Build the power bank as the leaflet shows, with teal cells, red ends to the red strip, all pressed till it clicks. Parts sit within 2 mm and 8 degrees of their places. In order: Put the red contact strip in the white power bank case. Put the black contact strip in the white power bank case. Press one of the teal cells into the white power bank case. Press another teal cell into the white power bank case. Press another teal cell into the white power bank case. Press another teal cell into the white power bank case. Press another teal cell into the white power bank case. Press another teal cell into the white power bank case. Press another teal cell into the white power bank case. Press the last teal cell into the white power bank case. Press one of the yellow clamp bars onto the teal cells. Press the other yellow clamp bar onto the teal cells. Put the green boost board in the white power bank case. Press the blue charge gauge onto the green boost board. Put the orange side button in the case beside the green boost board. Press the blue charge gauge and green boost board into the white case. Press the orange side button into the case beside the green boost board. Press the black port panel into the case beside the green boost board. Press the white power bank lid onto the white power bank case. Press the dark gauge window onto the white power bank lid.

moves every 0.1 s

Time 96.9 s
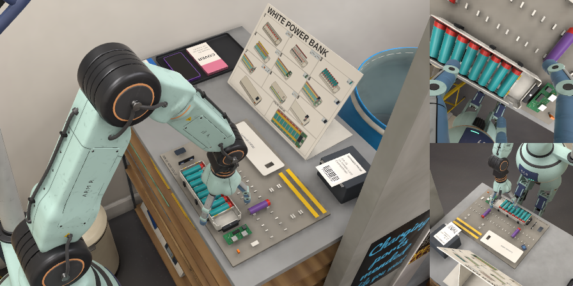C548 R498747423493599512550514415140t500422648i568539648m432539648e460616384

hold
hold
Rt500501500
R501500501500499500500t500513500i490494500m511494500
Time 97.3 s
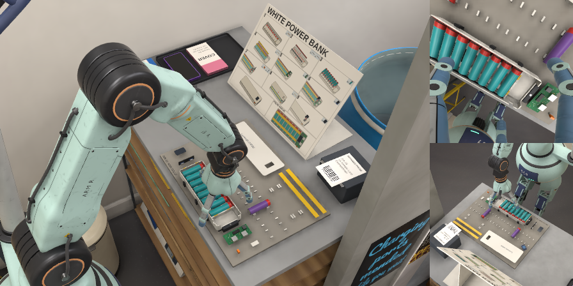C548 R498747423493599512550514415142t500417647i570541647m430541646e460616384

R503500502500497500500
R506500502500495499500t500510499i490495500m510494500
R509500502500493499500t500506499i491495499m509494499
R511500503500491498500t500506500i490495500m510494500
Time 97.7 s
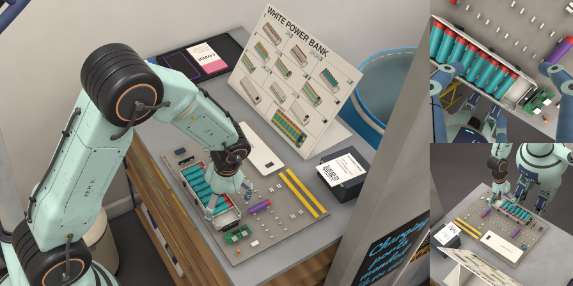C548 R500747424493599512556514419117t500432647i557533647m443533647e461617385

R512500504499489498500t500506500i490494500m510494500
R514500505499488498500t500506500i489494500m511494500
R516500505500487498500t500508500i490494500m511494500
R516500505500487498500t500508500i490494499m511494498
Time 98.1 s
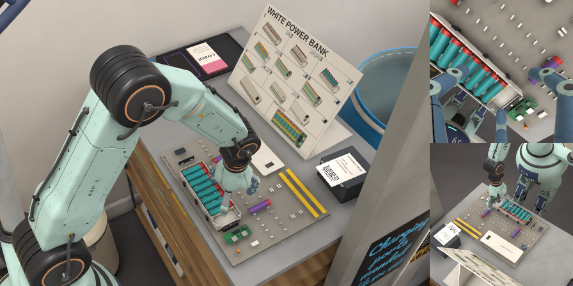C548 R506747426494599510570512430092t500440647i544526647m456525646e464619387

R517500505500486498500t500509500i490494495m511494494
R517500505500486498500t500509500i490494491m510494490
R517501505499486498500t500509500i488493488m511494489
R516500506499486497500t500511495i490494491m509495492
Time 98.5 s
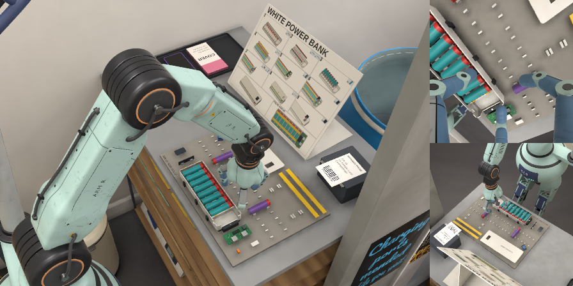C548 R514747428494599508584509446062t500452647i530518638m471517637e468622389

R516500506500486498500t500512491i491494495m509495496
R517500505500486498500t500512488i492495498m508495498
R517501505499486498500t500512490i495497499m505497499
R517500505499486498500t500509495i495498500m504497500
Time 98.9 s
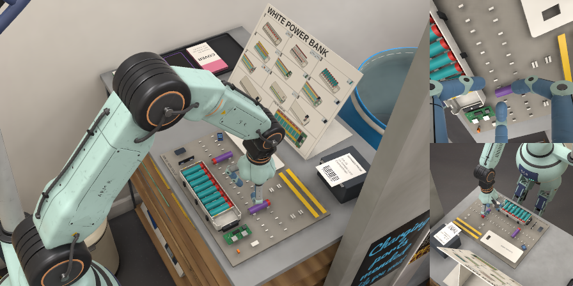C548 R521747431495600507594507466036t500468634i520512633m480511632e471625391

R517500506500486498500t500507498i496498500m504498500
R517500506500486498500t500505500i496498500
R517500505499486498500t500505500m502499500
R516500505499486498500t500507500
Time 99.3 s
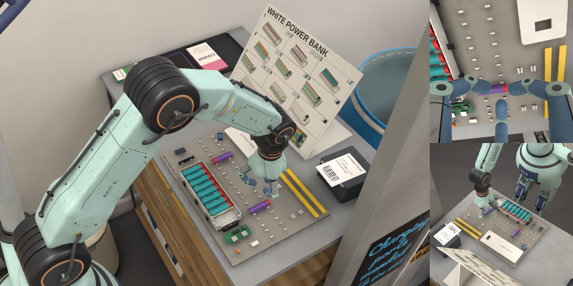C548 R528747433497600505599504486025t500476633i516510633m484509632e475629393

R516500505499486499500t500506497i494497496m506496496
R516501505499486499500t500503500i500499500m501500500
R517500505500486498500t500504498i494496497m506496497
R517500505500486498500t500500501i503501502m497502502
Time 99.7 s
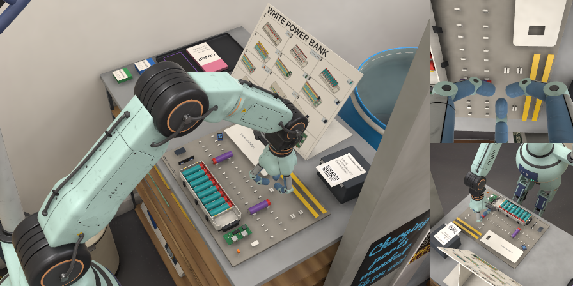C548 R535747436498600504600502508016t500482632i513507631m487508631e478633395

R517500505499486499500
R517501506499486499500
R517500506499486499500
R517501505499486499500
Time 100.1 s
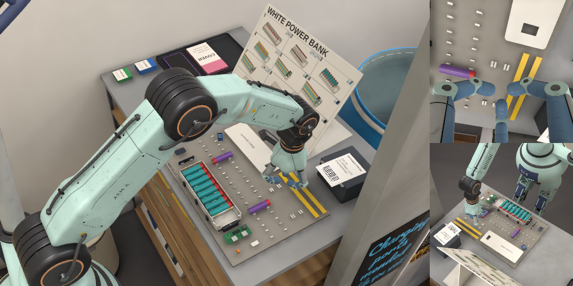C548 R543747438498600502596501529020t500482632i516509632m484509632e482638397

R516502505499486498500
R515505505499487498500
R512509504499490499500
R509512503499493500500
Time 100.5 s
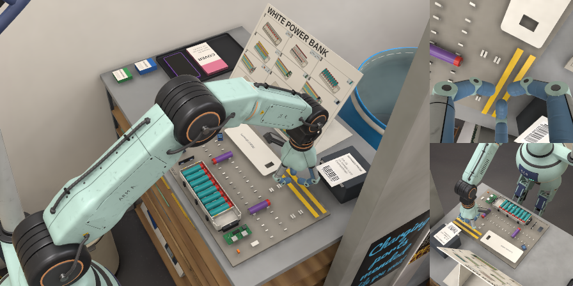C548 R549750440500600500588500547021t500482632i516509633m484509633e486644399

R505513502500496500500
R502511501500498499500
R501508500
R500505500
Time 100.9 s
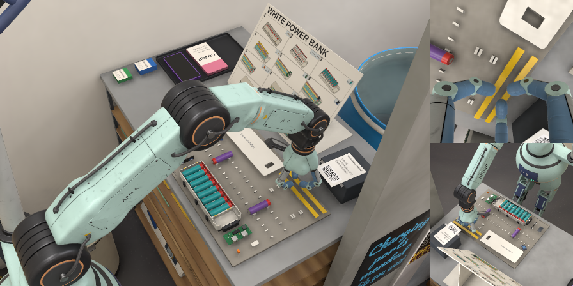C548 R551754441500600500587500550021t500482632i516509633m484509633e487648400

R500502500
hold
hold
R500507500500499501500
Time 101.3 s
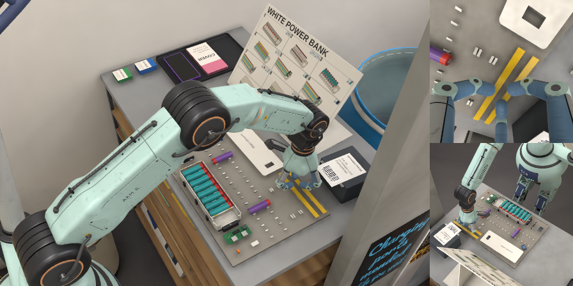C548 R551755441500600500586500550021t500482632i516509633m484509633e488648400

R501513501
R501514501
R501511501
R500507500
